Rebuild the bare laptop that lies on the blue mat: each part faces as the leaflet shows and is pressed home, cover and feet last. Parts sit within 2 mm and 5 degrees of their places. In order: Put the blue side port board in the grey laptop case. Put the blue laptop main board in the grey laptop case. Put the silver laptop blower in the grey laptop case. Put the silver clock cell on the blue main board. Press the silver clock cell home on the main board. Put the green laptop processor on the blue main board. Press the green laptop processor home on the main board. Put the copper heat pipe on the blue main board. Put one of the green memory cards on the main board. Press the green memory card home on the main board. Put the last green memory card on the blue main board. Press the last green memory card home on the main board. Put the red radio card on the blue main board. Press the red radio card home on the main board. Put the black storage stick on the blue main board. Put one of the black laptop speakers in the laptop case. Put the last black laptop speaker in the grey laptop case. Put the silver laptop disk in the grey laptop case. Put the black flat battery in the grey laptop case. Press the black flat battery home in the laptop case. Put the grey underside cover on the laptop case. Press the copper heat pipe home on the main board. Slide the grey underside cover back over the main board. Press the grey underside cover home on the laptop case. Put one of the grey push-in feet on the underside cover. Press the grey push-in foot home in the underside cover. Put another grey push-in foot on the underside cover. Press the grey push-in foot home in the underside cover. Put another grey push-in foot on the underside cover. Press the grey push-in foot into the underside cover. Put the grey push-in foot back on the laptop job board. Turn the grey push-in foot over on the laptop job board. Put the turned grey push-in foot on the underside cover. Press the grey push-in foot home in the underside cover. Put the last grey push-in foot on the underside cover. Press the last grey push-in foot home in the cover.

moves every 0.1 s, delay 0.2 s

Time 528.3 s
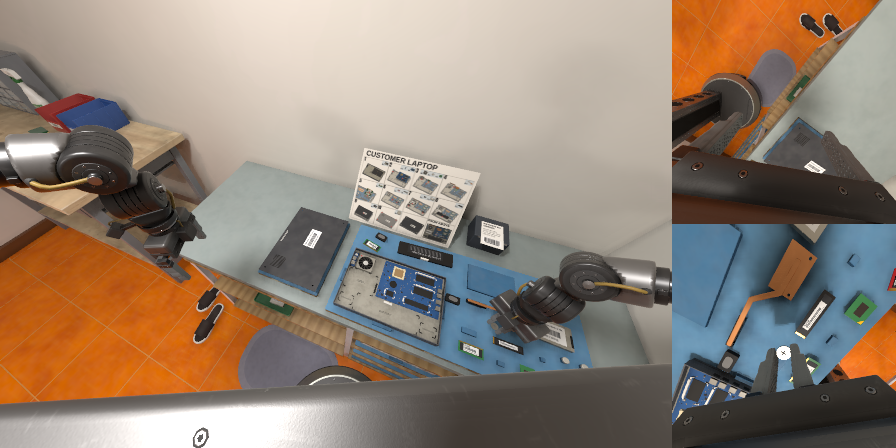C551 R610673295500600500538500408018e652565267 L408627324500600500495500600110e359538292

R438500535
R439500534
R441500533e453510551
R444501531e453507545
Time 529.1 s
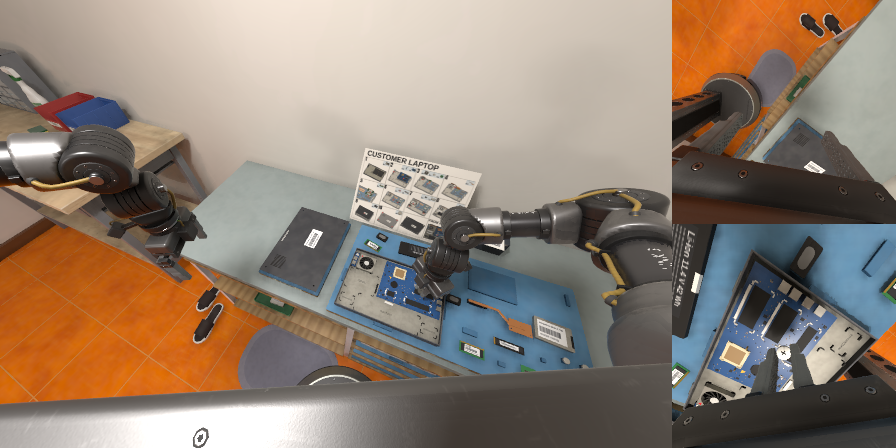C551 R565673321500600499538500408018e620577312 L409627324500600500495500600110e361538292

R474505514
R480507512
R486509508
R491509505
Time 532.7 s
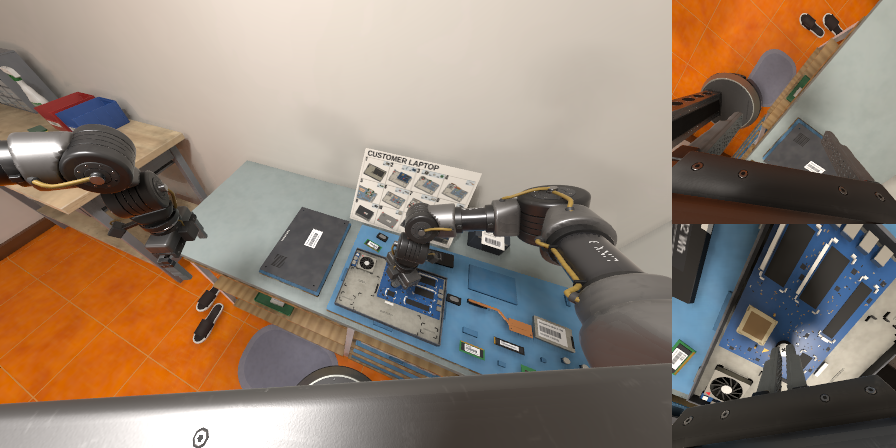C551 R550681330500600500538500408001e602583321 L409627324500600500495500600110e362538293

R499502500
R499505500
R499507500
R499507500
R499507500
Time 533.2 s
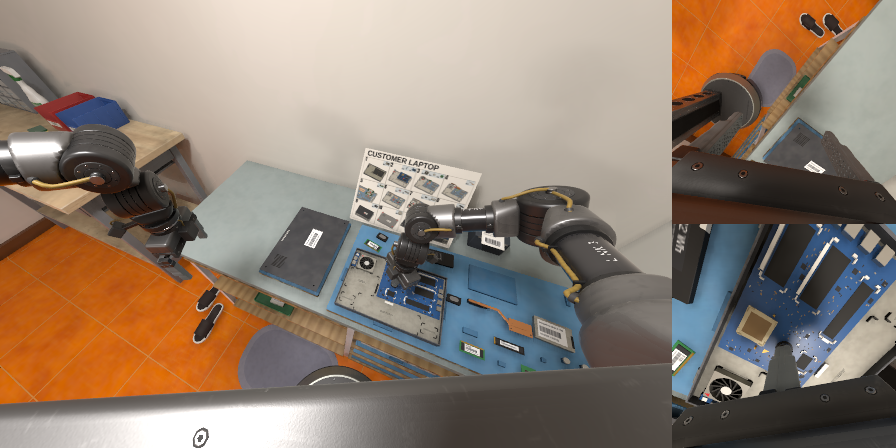C551 R550682330500600500538500408000e602584321 L409627324500600500495500600110e362538293

R499509500
R499511500
hold
hold
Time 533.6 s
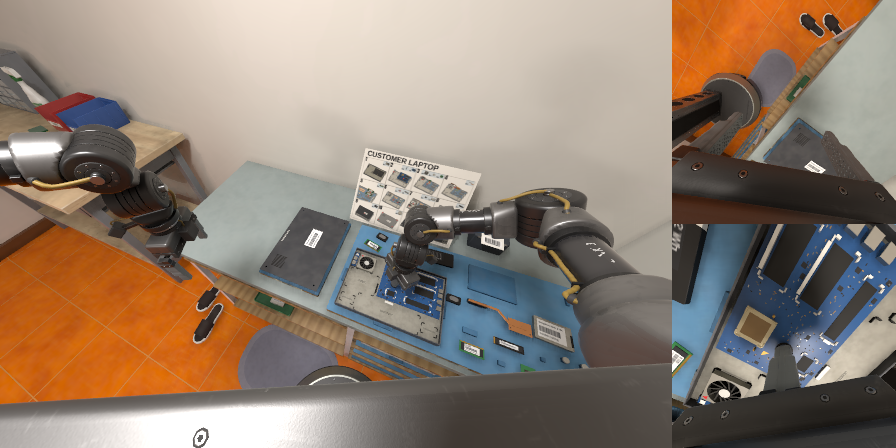C551 R550683330500600500538500408000e601584321 L409627325500600500495500600110e362538294

hold
R499505500
R500498499
R503487497500502501500
R507475494500504500510
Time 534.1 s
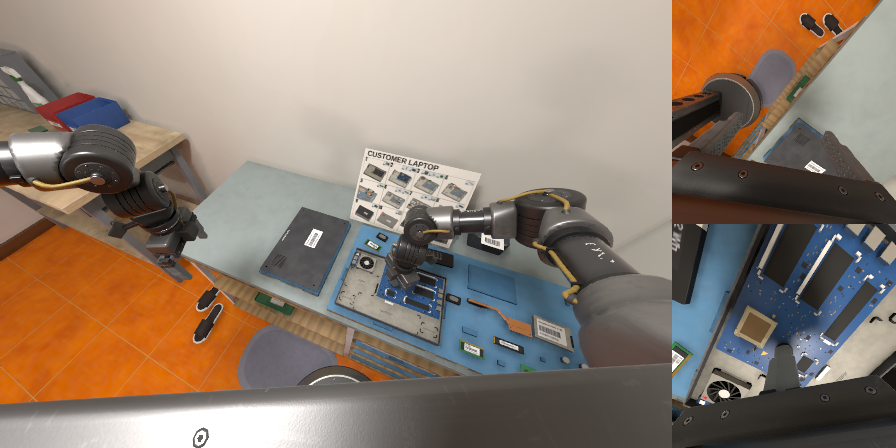C551 R550683330501600500538500408000e601584321 L409627325500600500495500600110e362538294

R512474490500506500507
R516482485500507500512e521487493
R523492481500510500500e526492487
R528497478500512500515
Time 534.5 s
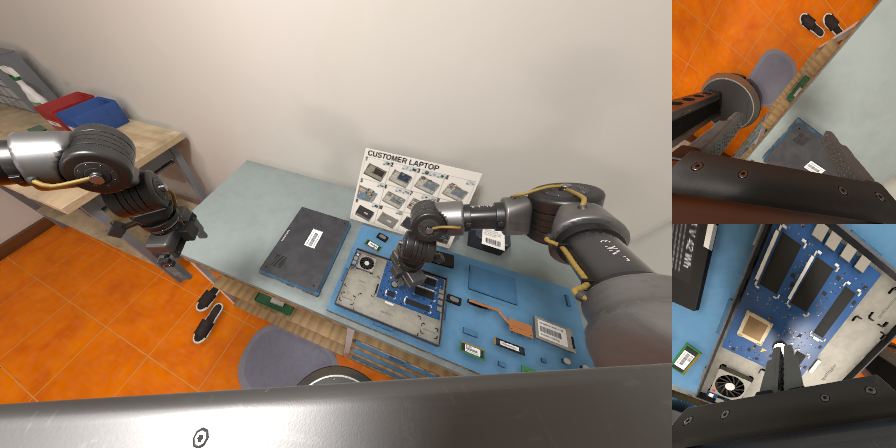C551 R553675327500600500534500406010e606580320 L409627324500600500495500600110e362538293

R535501473499513500500
R539501468499513500508
R545500463500513500500
R549500460500512500508
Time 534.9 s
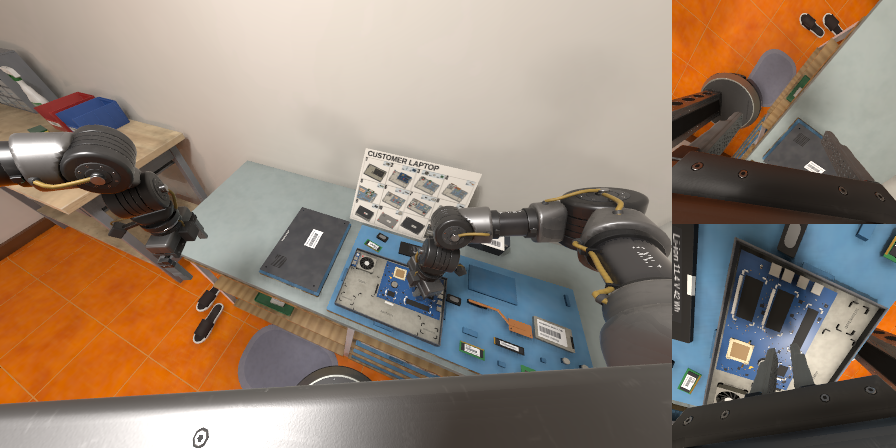C551 R564674319500600500519500402019e618578313 L410627324500600500495500600110e362538293

R552500457500512500500
R553500456500513500507
R553500456500513500500
R554500456500513500504
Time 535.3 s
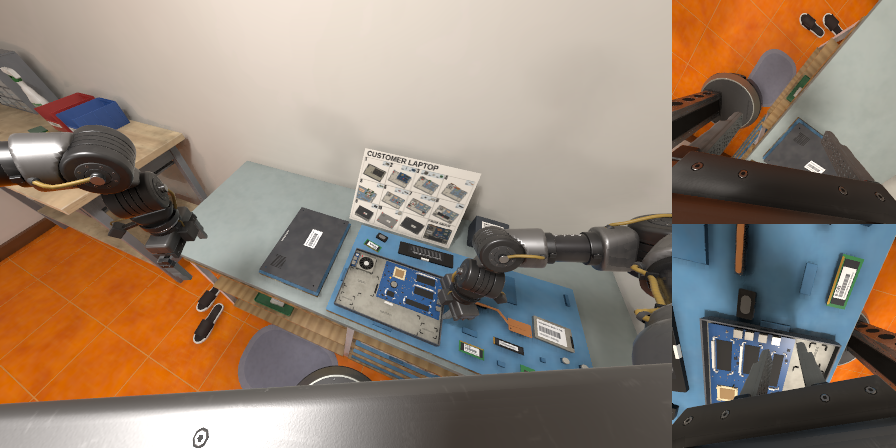C551 R583674303500600500502500400035e636577295 L409627324500600500495500600110e361538293

R552500457500513500500
R549500460500512500500
R544500464500512500500
R539499468499512500500
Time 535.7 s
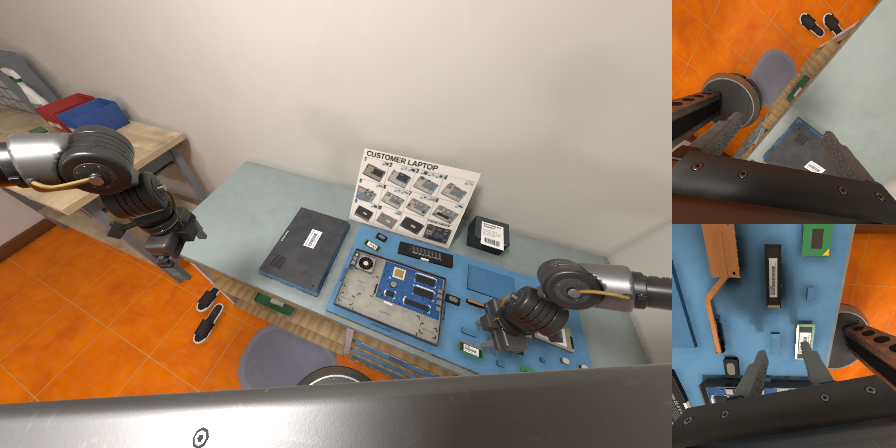C551 R604674285500600500483500401046e651569268 L408627324500600500495500600110e360538292

R533500473500511499500
R528502477500509499500
R522505481500506500500
R518507485
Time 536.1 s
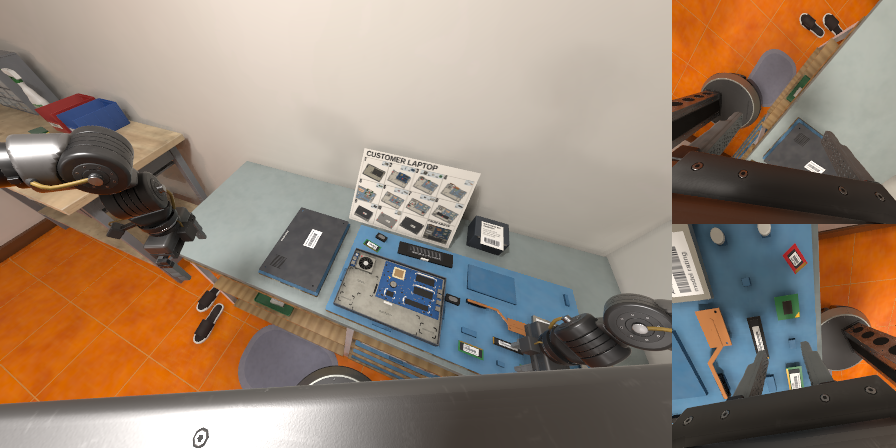C551 R621674272500600500468500405046e657559249 L408627324500600500495500600110e359538292

R512509490500501500500
R507509494
R502509498
R500507500
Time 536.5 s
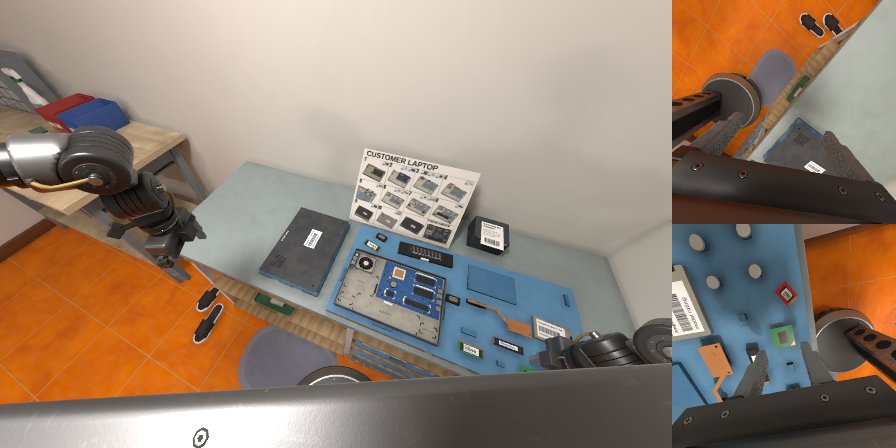C551 R629676266500600500462500407046e657555243 L408627324500600500495500600110e360538292

R498505500
hold
R498501500
hold
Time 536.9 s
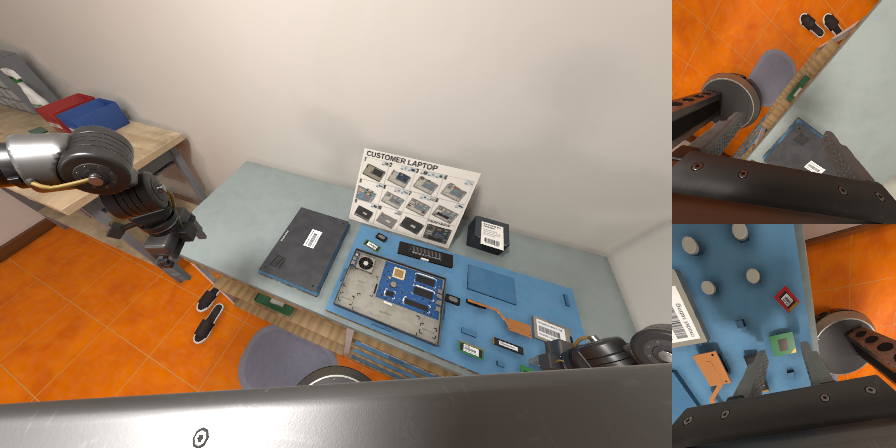C551 R630679265500600500462500407046e657556244 L408627324500600500495500600110e359538292

hold
hold
R500507500500501500500
R501513501500501500496
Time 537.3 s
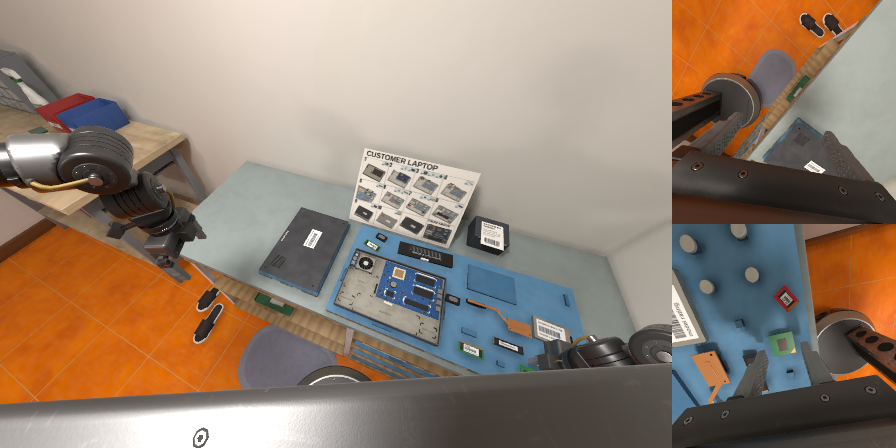C551 R630679265500600500462500407046e657557244 L408627324500600500495500600110e360538292

R500516501
R499513501
R499508500
R499503500
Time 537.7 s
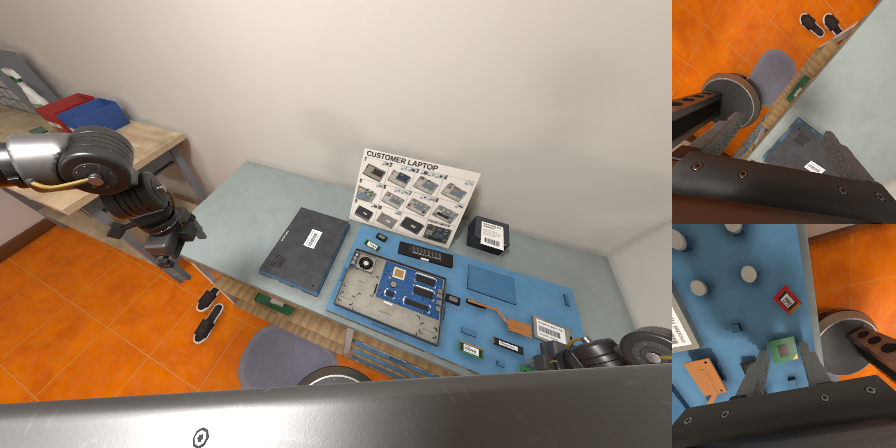C551 R630684265500600500462500408042e657559247 L408627324500600500495500600110e360538292

hold
R498499500500500500495
hold
R499500501500500500497
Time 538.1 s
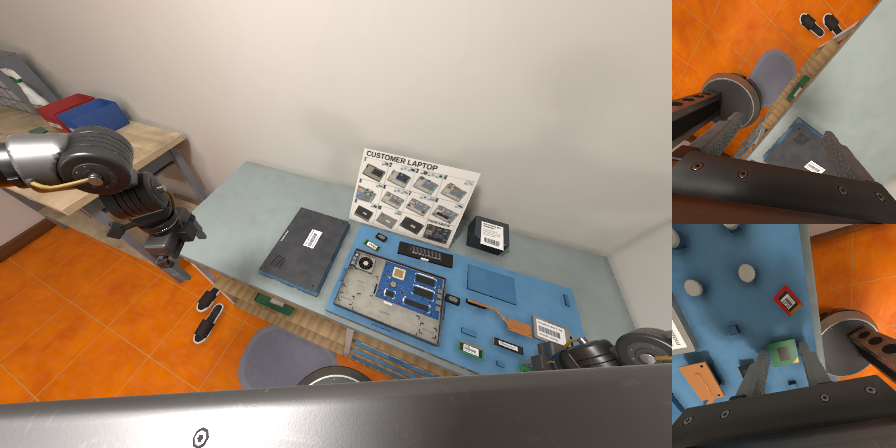C551 R630686265500600500462500408037e656561248 L408627324500600500495500600110e359538292

hold
R499500500500500500497
R499500500
R499500500500500500490
R499500500500500500490
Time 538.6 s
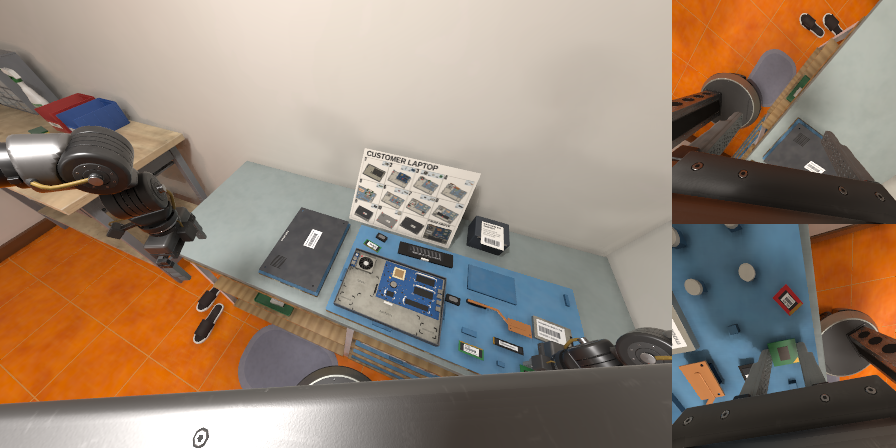C551 R630685265500600500462500408036e657561248 L408627324500600500495500600110e360538292

R499500500500500500490
hold
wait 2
R499495500
R499489501
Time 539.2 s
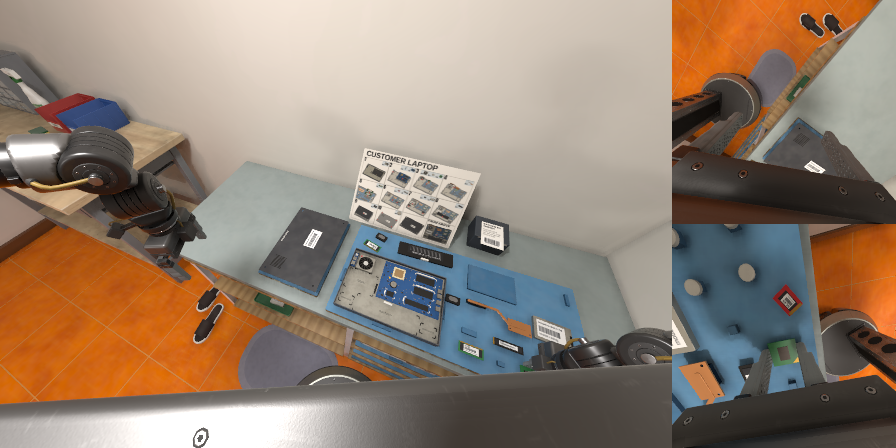C551 R630685265500600500462500408035e656561248 L408627324500600500495500600110e359538292

R497479502
R494473504
R491476508
R487484512
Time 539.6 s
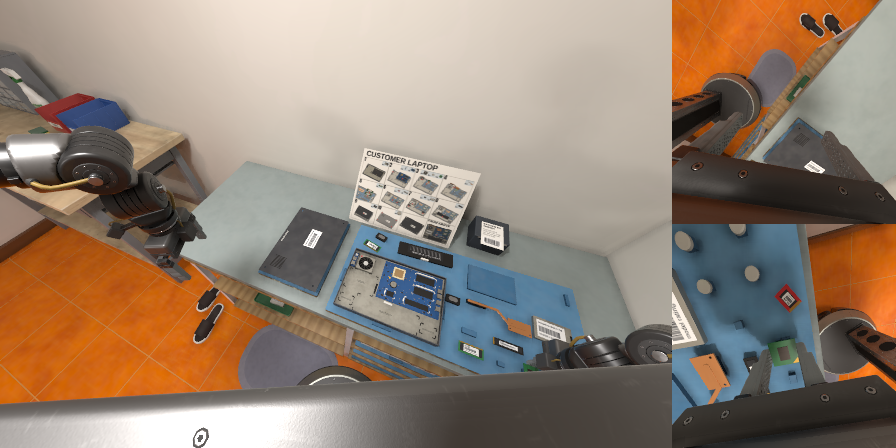C551 R630680266500600500462500408035e657558245 L408627324500600500495500600110e359538292

R481492518
R476497523
R472500528
R468501531
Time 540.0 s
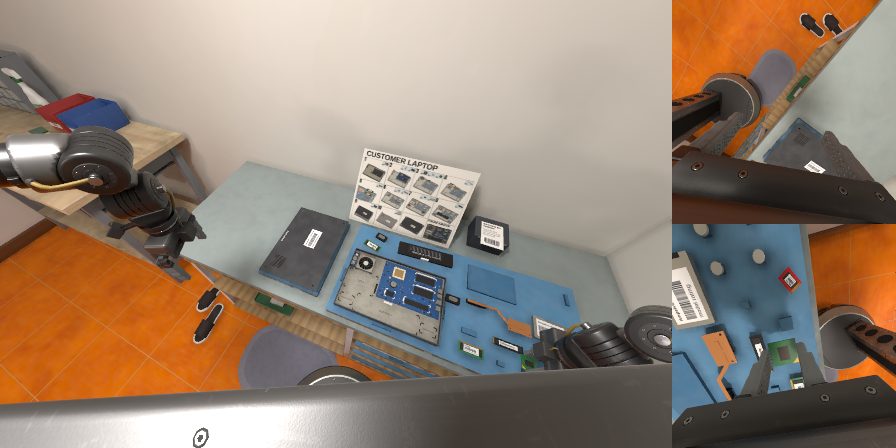C551 R624673271500600500462500408035e657556245 L408627324500600500495500600110e360538292

R463501536e490521545
R459500539
R456499544
R452500546
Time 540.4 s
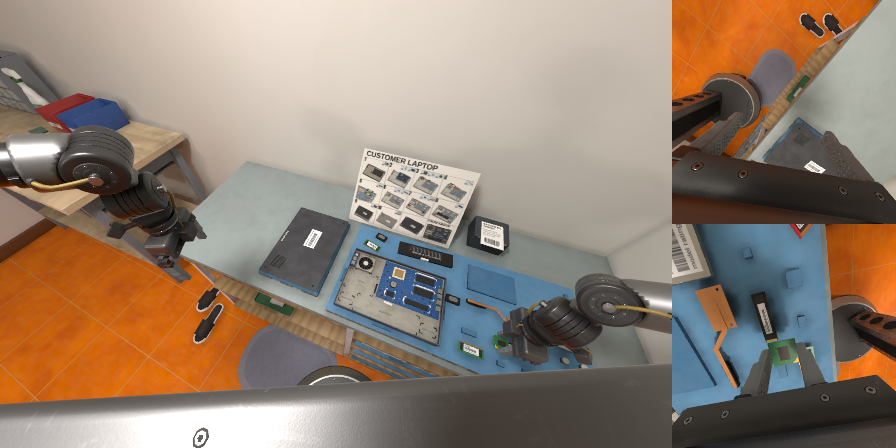C551 R611674284499600500462500408035e654564259 L408627324500600500495500600110e360538292

R451500547
R451500547500500499500
R451500546e463511554
R453500545e461507549
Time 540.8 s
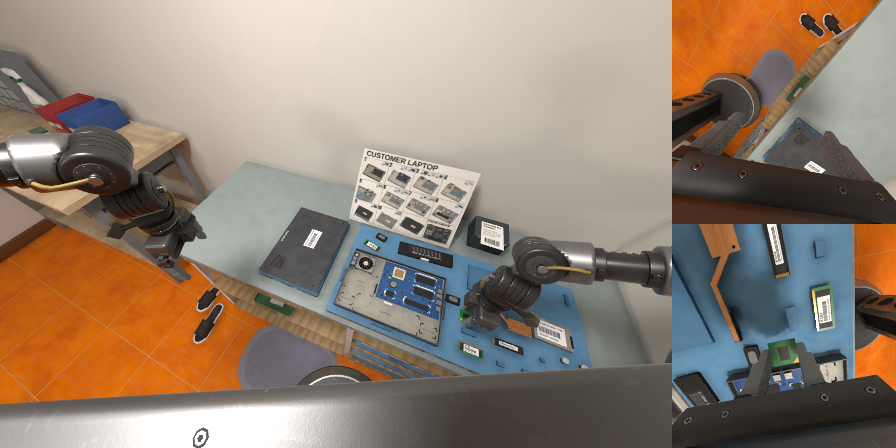C551 R593674302499600500462500408035e644573283 L408627324500600500495500600110e360538292

R455500544e461505543
R457500542e462504537
R460500539
R465500534
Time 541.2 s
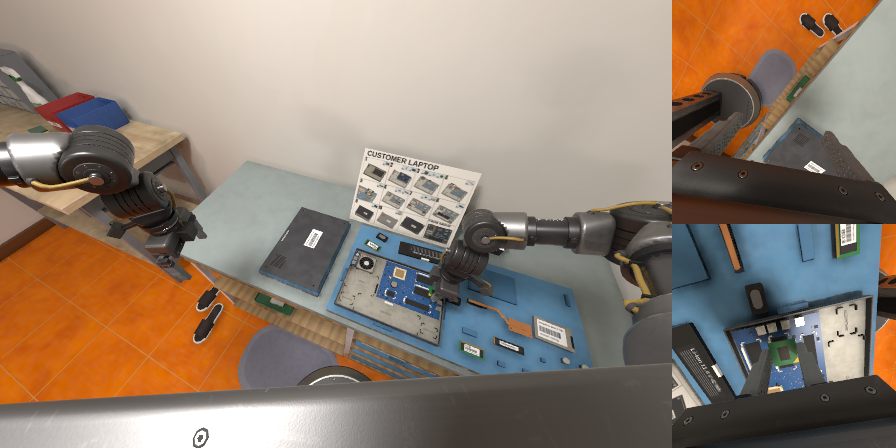C551 R576673321500600500461500408035e629576304 L409627324500600500495500600110e361538292

R470501529
R475502524
R480504519
R484506515
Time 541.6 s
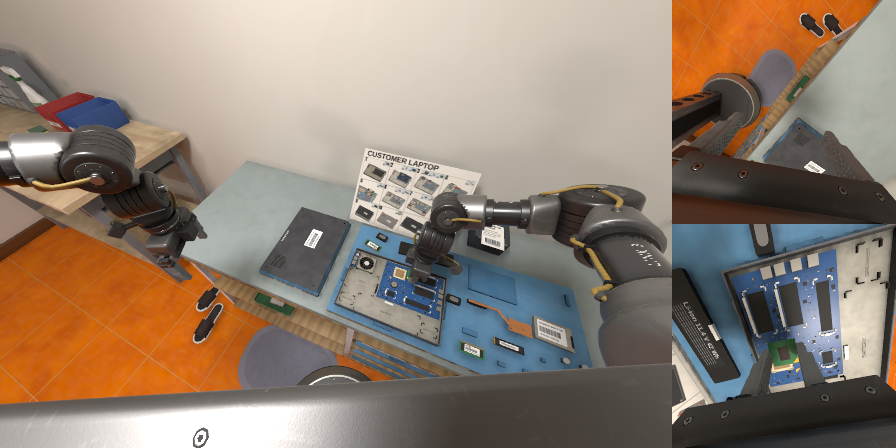C551 R563674334500600500462500408035e614578316 L409627324500600500495500600110e361538293

R489509510
R493510506
R496510503
R498509501
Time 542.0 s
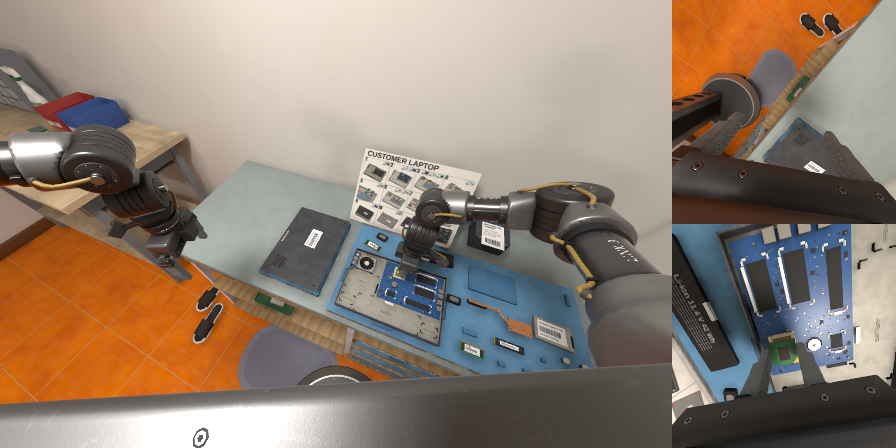C551 R557677339500600500462500408035e607580320 L409627324500600500495500600110e362538293

R500507500
R500505500
R499503500
hold
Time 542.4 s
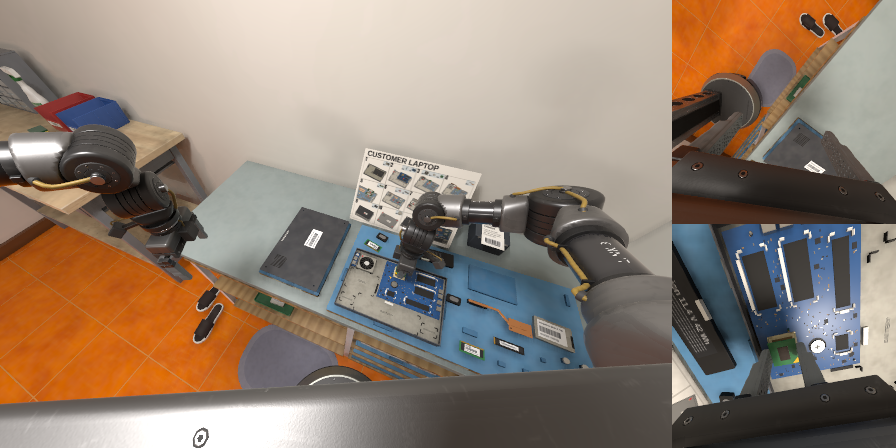C551 R557680340500600500462500408035e605582320 L409627324500600500495500600110e362538293

hold
hold
hold
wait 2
R500503500500499500500
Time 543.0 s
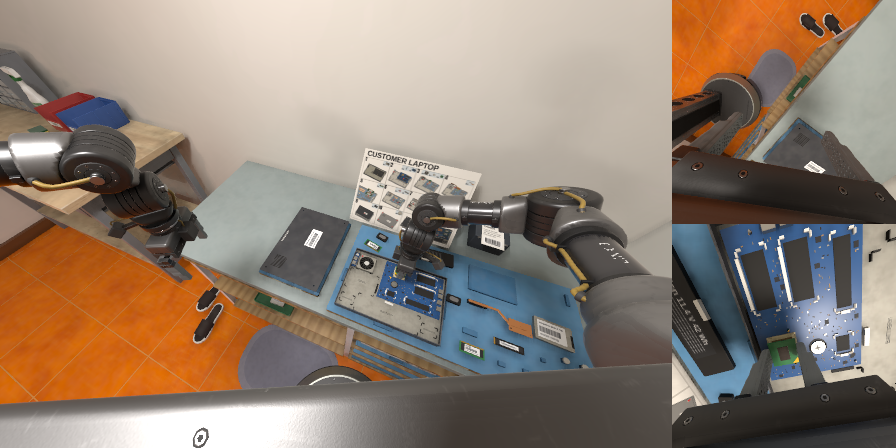C551 R557680340500600500462500408035e605582320 L409627324500600500495500600110e362538293

R500506500500498500500
R499508499
R499506500500500500510
R499503500500500500506
R499501500
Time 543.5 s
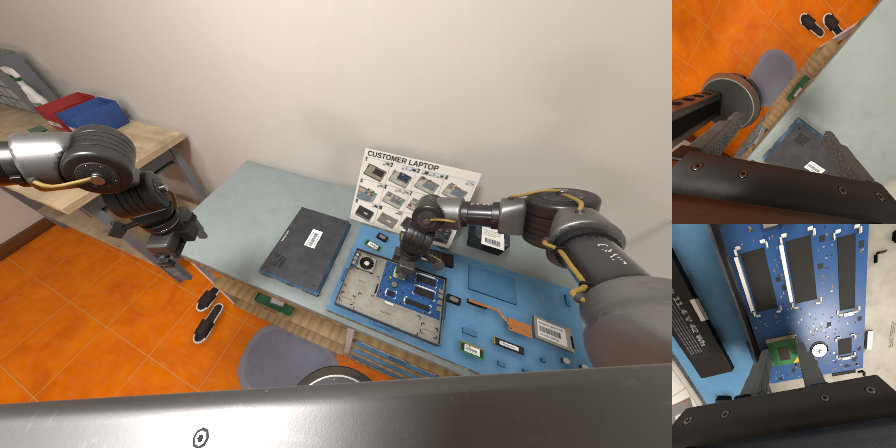C551 R557682340500600500463500407035e605584319 L409627324500600500495500600110e361538293

hold
hold
R499497500
R499494500
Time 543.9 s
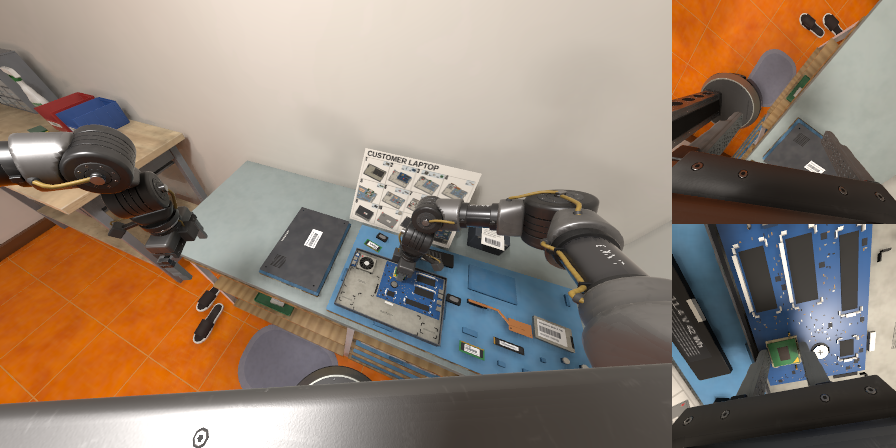C551 R557683340500600500463500407041e604584319 L409627324500600500495500600110e361538293

R499493500
R499495500
hold
hold
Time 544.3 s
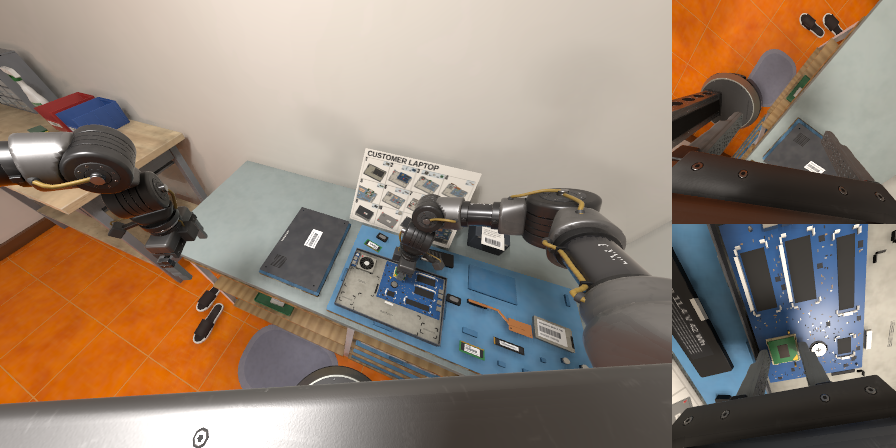C551 R557681340500600500463500407041e605583319 L409627324500600500495500600110e362538293

hold
R499500500500500500460
hold
hold
hold
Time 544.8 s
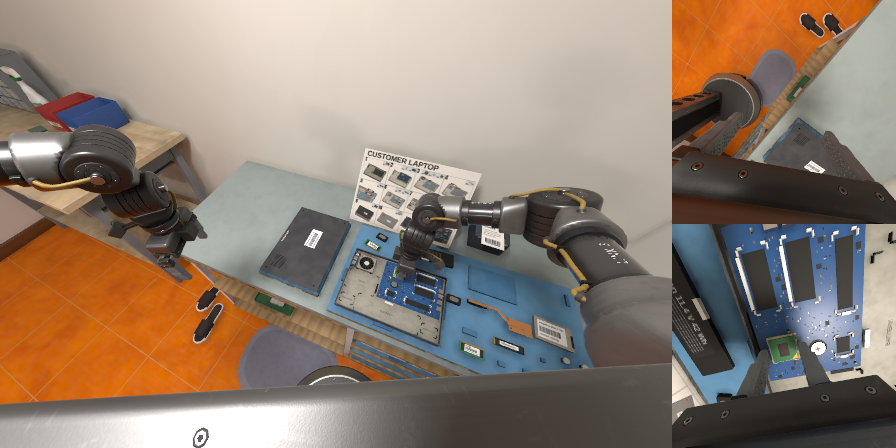C551 R556681340500600500463500407041e605583319 L409627324500600500495500600110e361538293

hold
hold
hold
hold
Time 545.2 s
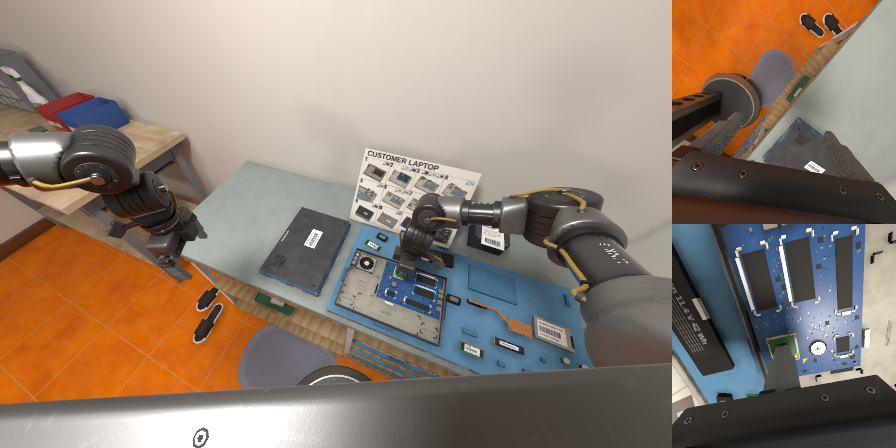C551 R556681340500600500463500407000e605583319 L409627324500600500495500600110e361538293

R499502500
R499505500
R499507500
R499508500
R499508500
R499510500
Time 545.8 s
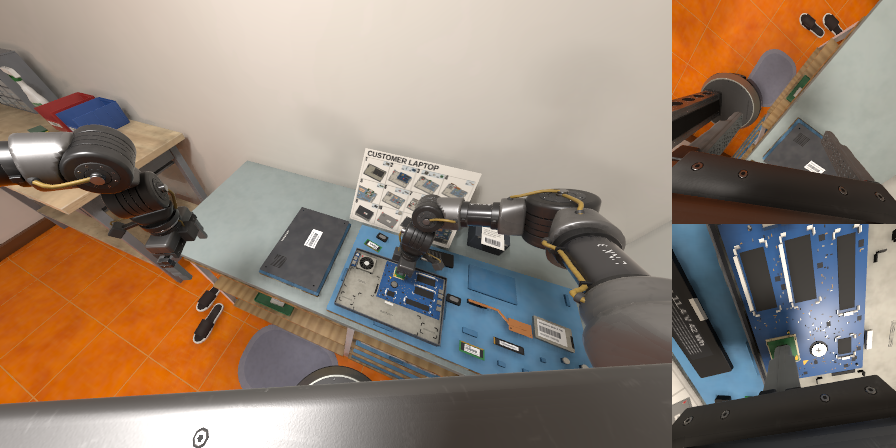C551 R556682340500600500463500407000e605584319 L409627324500600500495500600110e361538293

R499511500
hold
hold
R500505500
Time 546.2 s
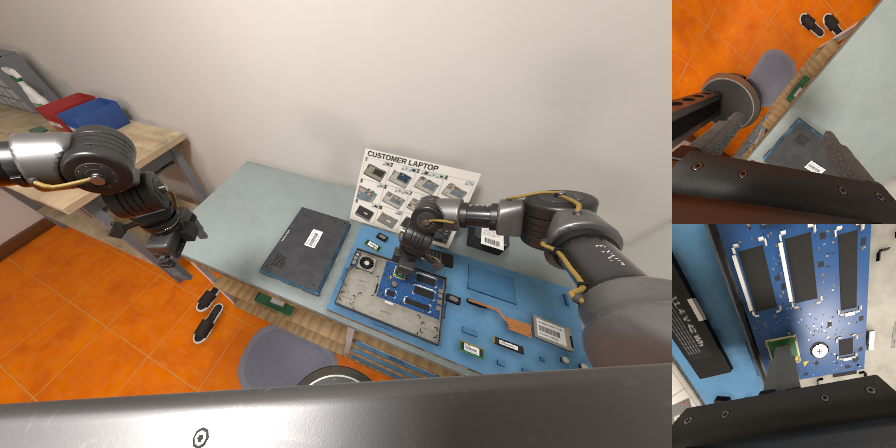C551 R557683341500600501463501407000e605584320 L409627325500600500495500600110e362538294

R500499499e502495501
R503487498
R507476496500500500510
R512475493500500500507
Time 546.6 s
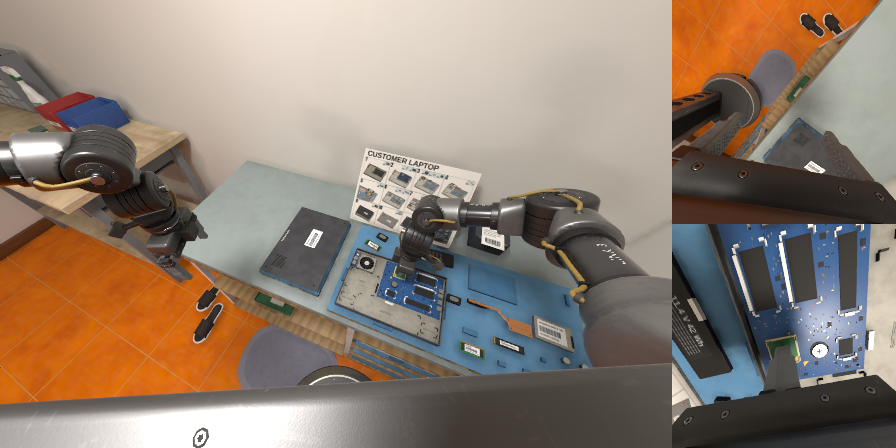C551 R557682340500600500463500407000e605583319 L410627324500600500495500600110e362538293

R516482489500500500509
R523491486
R528498485500500500510
R534501481
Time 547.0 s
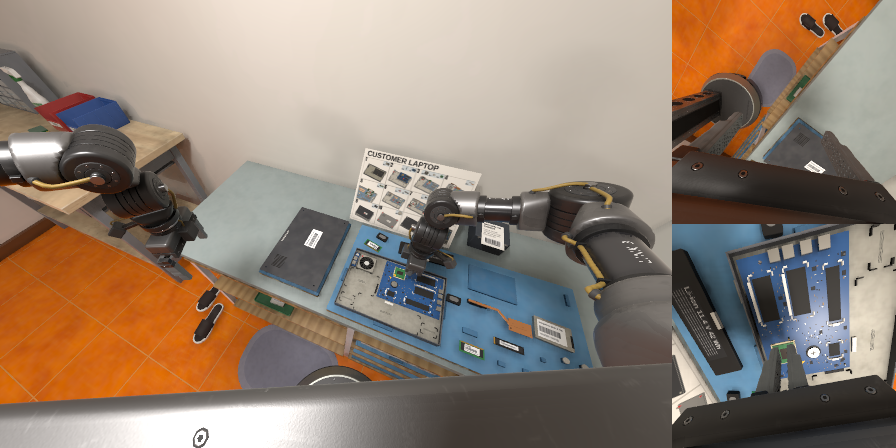C551 R562674337500600500463500407005e611578318 L409627324500600500495500600110e362538293

R540501478500500500508
R546500474
R550500471500501500508
R553500469e542487456
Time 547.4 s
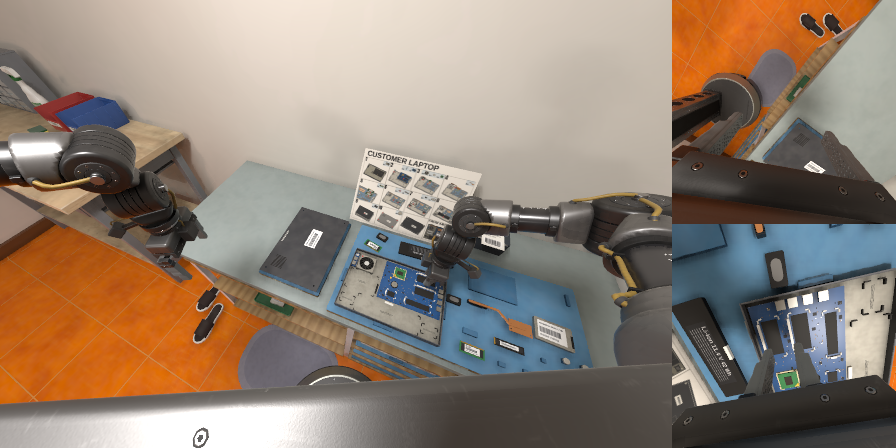C551 R577674328500600500463500407028e624576309 L409627324500600500495500600110e361538292

R554500470499500500508
R556500469
R555500469500500499504
R552500470
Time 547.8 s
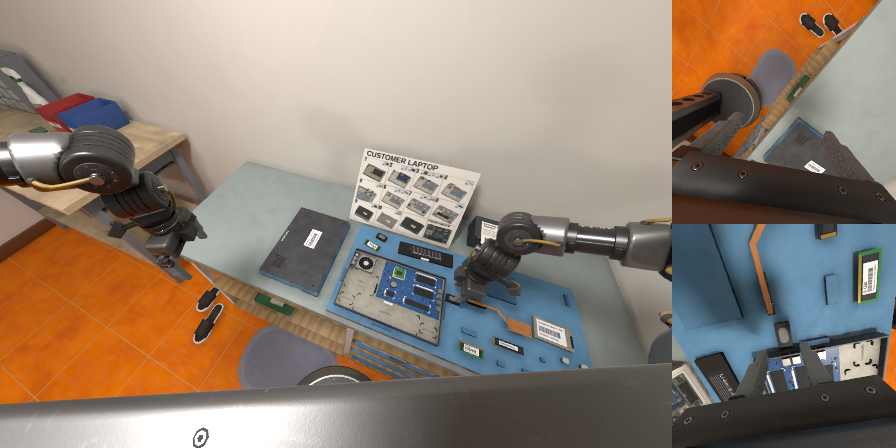C551 R598674317499600500463500407044e639572293 L409627324500600500495500600110e360538292

R549499472
R545500474
R540500478
R534501481
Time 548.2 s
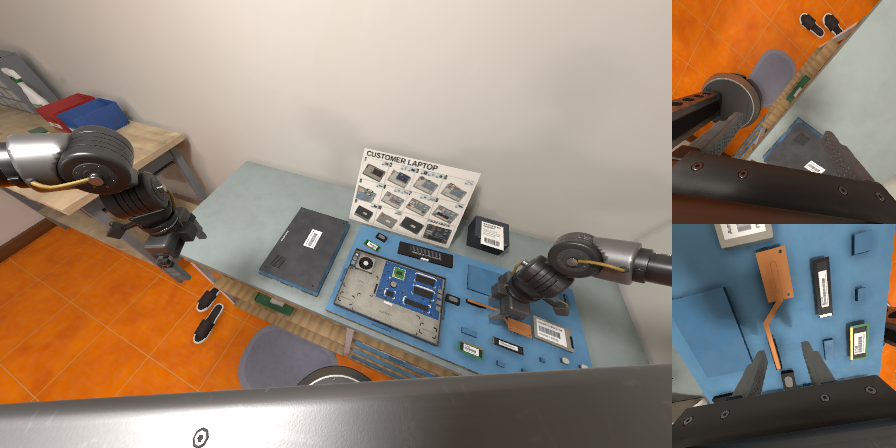C551 R619674305500600500463500407048e650567272 L408627324500600500495500600110e360538292

R529501484
R523503486
R518504489
R512505493
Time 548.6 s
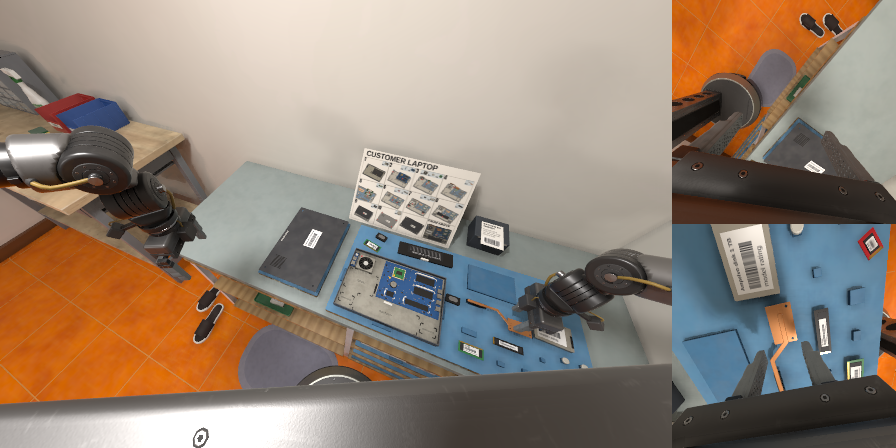C551 R633674297500600500463500407048e654562260 L408627324500600500495500600110e359538292

R506506496
R502506498
R500506500
hold
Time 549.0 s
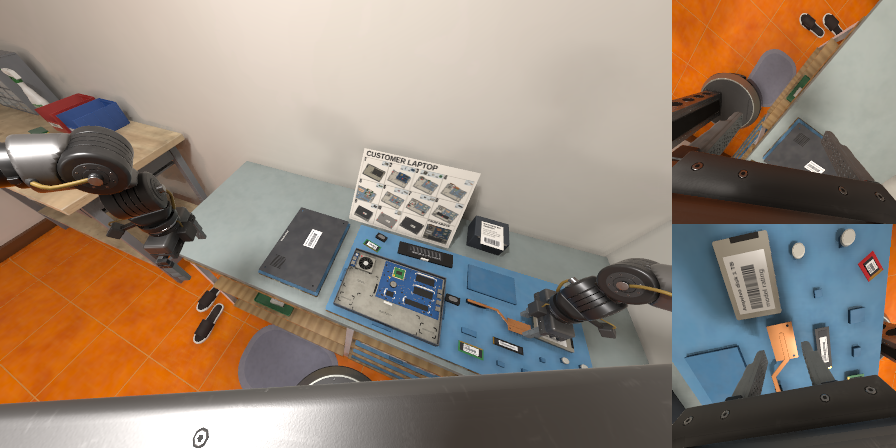C551 R638676294500600500463500407048e655561256 L408627324500600500495500600110e359538292

R498502500
hold
hold
R499500500
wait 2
R499507500500501500500
R499513500500501500496
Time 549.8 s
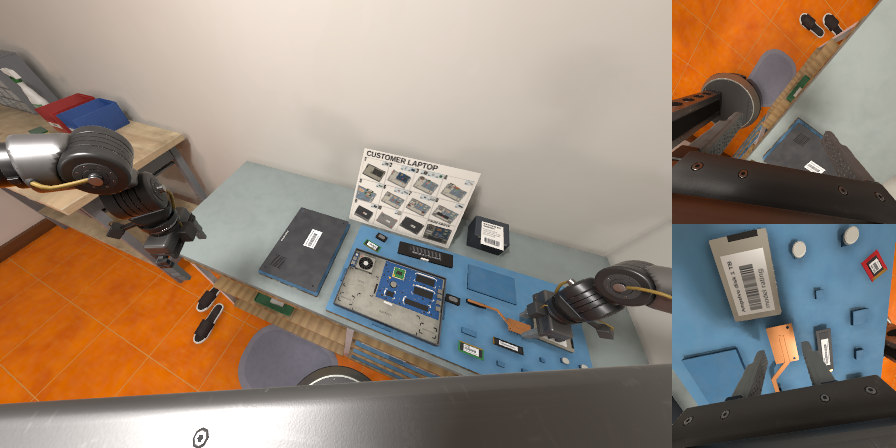C551 R638678294500600500463500407048e655562257 L408627324500600500495500600110e359538292

R499516501
R499513501500501500500
R499508500
hold
